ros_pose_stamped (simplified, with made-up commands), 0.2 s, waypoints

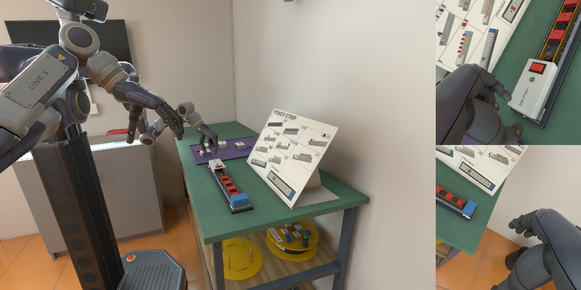R 321 -261 313, 0 0 -100, 98 17 0, 96, tips 15 -12 123, 21 106 124, 4 106 125, -13 107 122, -28 104 102. L 427 204 88, 1 1 -100, -93 37 -1, 21, tips 15 -22 124, 15 -73 126, 6 -43 74, -10 -40 66, -21 -39 59. Base. Camera 484 -765 454, -2 95 -33, 100 0 -6
right_pose: {position: {x: 0.3214, y: -0.2606, z: 0.3126}, orientation: {x: -0.643, y: -0.766, z: -0.001, w: 0.001}}
right_gripper: {position: 0.0960}
right_thumb: {thumb_x: 0.0150, thumb_y: -0.0121, thumb_z: 0.1231}
right_index: {index_x: 0.0211, index_y: 0.1057, index_z: 0.1242}
right_middle: {middle_x: 0.0040, middle_y: 0.1063, middle_z: 0.1253}
right_ring: {ring_x: -0.0125, ring_y: 0.1067, ring_z: 0.1216}
right_little: {little_x: -0.0281, little_y: 0.1044, little_z: 0.1022}
left_pose: {position: {x: 0.4265, y: 0.2037, z: 0.0880}, orientation: {x: -0.559, y: 0.829, z: 0.001, w: 0.006}}
left_gripper: {position: 0.0214}
left_thumb: {thumb_x: 0.0153, thumb_y: -0.0217, thumb_z: 0.1242}
left_index: {index_x: 0.0148, index_y: -0.0731, index_z: 0.1258}
left_middle: {middle_x: 0.0065, middle_y: -0.0431, middle_z: 0.0739}
left_ring: {ring_x: -0.0098, ring_y: -0.0403, ring_z: 0.0656}
left_little: {little_x: -0.0214, little_y: -0.0395, little_z: 0.0592}
base: {forward: 0.0000, left: 0.0000, turn_left: 0.000}

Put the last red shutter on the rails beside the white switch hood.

right_pose: {position: {x: 0.3215, y: -0.2607, z: 0.3126}, orientation: {x: -0.643, y: -0.766, z: -0.001, w: 0.000}}
right_thumb: {thumb_x: 0.0149, thumb_y: -0.0120, thumb_z: 0.1231}
left_pose: {position: {x: 0.4118, y: 0.2452, z: 0.0891}, orientation: {x: -0.489, y: 0.872, z: -0.001, w: 0.002}}
left_gripper: {position: 0.0218}
left_thumb: {thumb_x: 0.0154, thumb_y: -0.0217, thumb_z: 0.1242}
left_index: {index_x: 0.0147, index_y: -0.0719, index_z: 0.1257}
left_middle: {middle_x: 0.0065, middle_y: -0.0433, middle_z: 0.0742}
left_ring: {ring_x: -0.0098, ring_y: -0.0402, ring_z: 0.0655}
left_little: {little_x: -0.0212, little_y: -0.0395, little_z: 0.0589}
base: {forward: -0.0001, left: 0.0001, turn_left: 0.000}
